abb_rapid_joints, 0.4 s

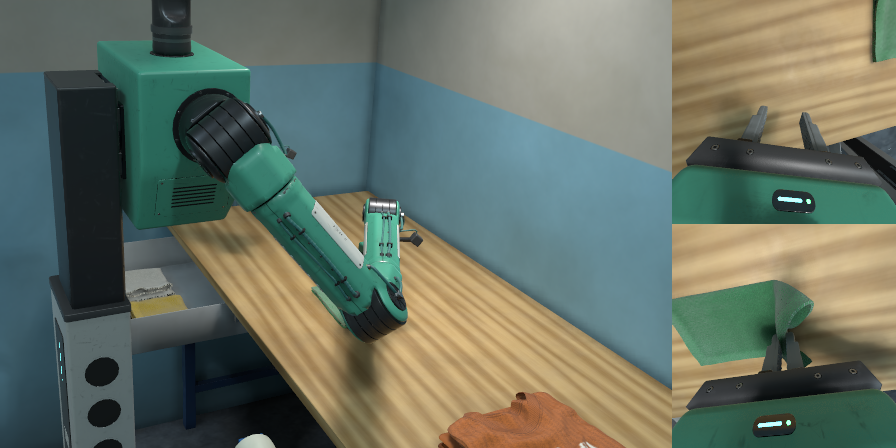R joints 37 21 -60 98 42 -99 63, 507 -63 878, 0 1 -100, -5 -100 -1, 8. L joints 24 79 -52 120 68 -61 15, 430 398 937, 14 -15 -98, -43 -90 7, 49. Torso joints 780. Base. Camera -367 -1408 1696, 46 81 -37, 88 -47 6
T_ROB_R: MoveAbsJ [36.6,20.7,-59.6,98.3,41.9,-99.0,62.5], vmax, fine, tool0;
T_ROB_R: g_MoveTo 7.9;
T_ROB_L: MoveAbsJ [24.5,79.1,-51.9,119.9,68.3,-60.7,14.8], vmax, fine, tool0;
T_ROB_L: g_MoveTo 48.6;
Set_torso [780.3];
Set_base [0.0,0.0,0.0];

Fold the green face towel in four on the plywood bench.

T_ROB_R: MoveAbsJ [40.9,13.8,-63.3,93.9,39.9,-106.6,66.2], vmax, fine, tool0;
T_ROB_R: g_MoveTo 4.3;
T_ROB_L: MoveAbsJ [24.4,79.0,-51.9,119.8,68.2,-60.7,14.8], vmax, fine, tool0;
Set_base [-0.1,0.0,0.0];
